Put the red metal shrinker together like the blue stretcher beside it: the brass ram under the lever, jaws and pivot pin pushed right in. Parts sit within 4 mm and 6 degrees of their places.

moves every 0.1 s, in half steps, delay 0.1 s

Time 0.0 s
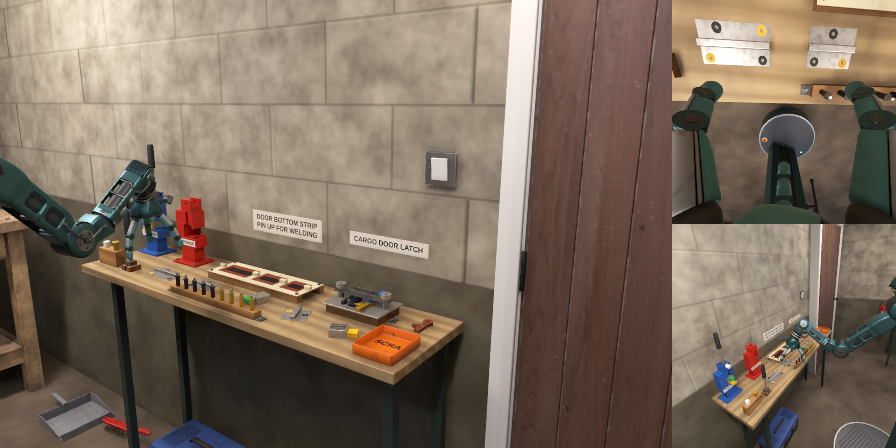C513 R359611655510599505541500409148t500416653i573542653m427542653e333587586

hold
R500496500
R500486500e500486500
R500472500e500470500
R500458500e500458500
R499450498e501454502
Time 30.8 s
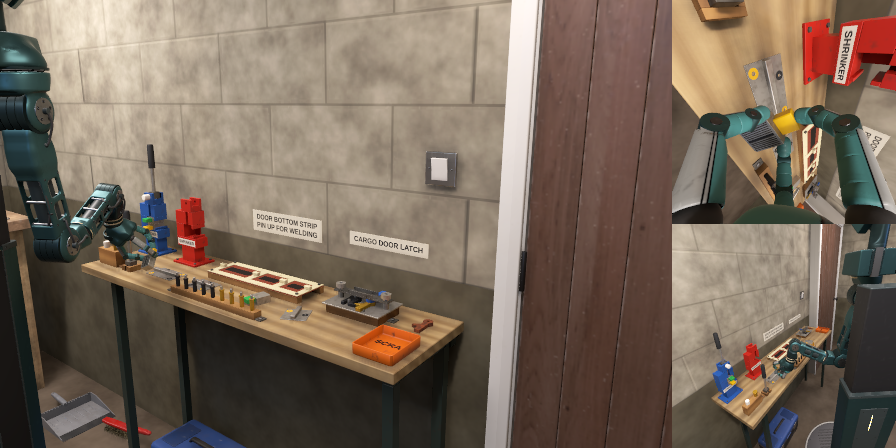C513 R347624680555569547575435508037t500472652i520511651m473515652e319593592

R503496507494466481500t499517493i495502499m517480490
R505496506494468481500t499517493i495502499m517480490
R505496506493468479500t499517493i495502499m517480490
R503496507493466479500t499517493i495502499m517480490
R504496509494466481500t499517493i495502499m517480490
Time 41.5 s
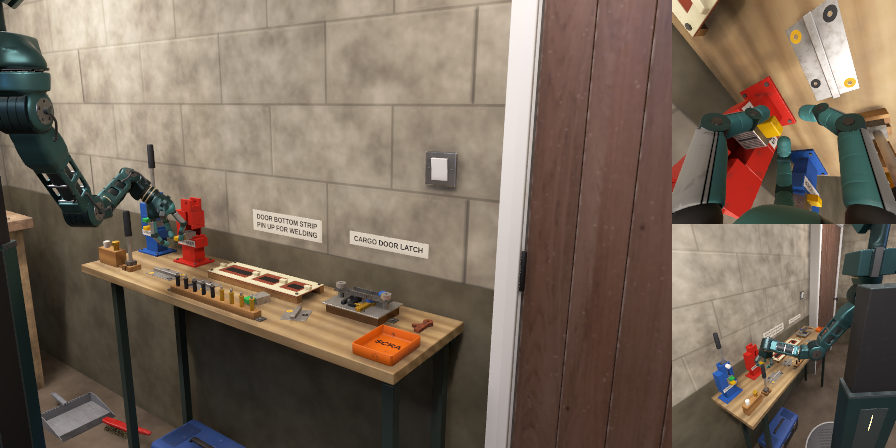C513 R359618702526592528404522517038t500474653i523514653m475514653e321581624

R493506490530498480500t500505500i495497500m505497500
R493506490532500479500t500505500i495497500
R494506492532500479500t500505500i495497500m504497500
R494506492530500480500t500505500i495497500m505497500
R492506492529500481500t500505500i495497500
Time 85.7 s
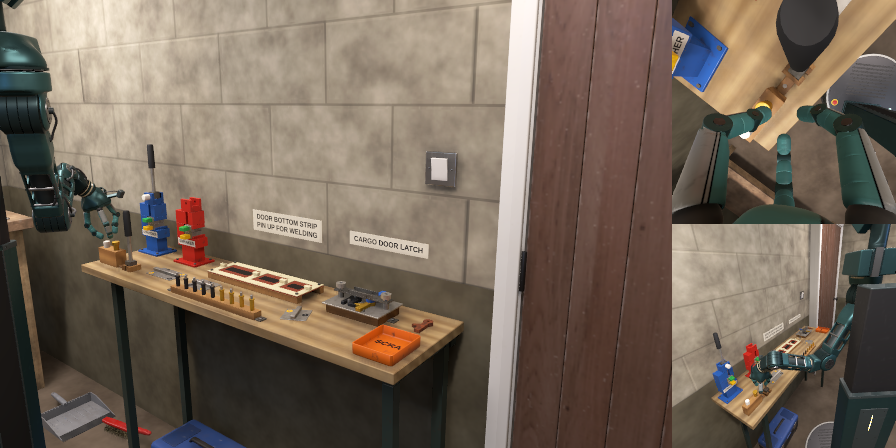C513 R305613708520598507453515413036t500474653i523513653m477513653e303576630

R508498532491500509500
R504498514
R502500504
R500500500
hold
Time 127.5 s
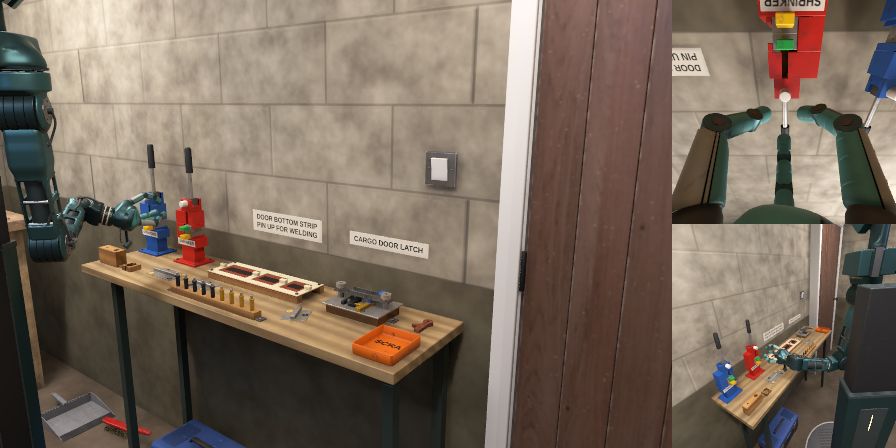C513 R352591693562498578432450553036t500474652i523513653m477513653e314593593

hold
hold
hold
hold
hold
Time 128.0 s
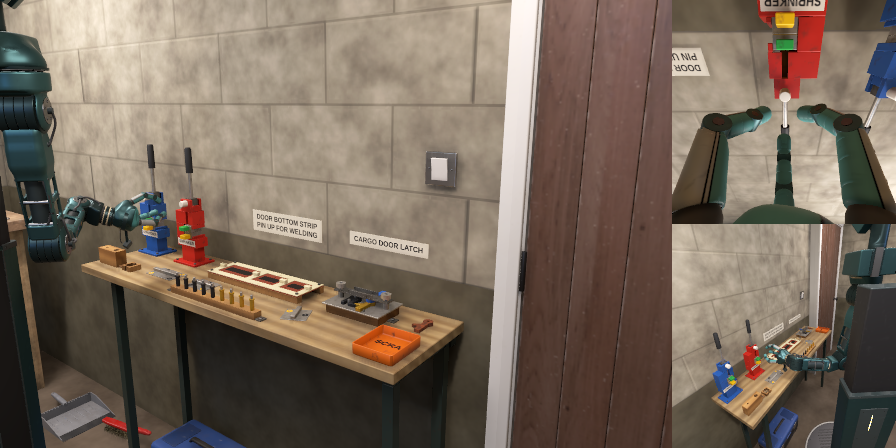C513 R352591693562498578432450553036t500474652i523513653m477513653e314593593

done
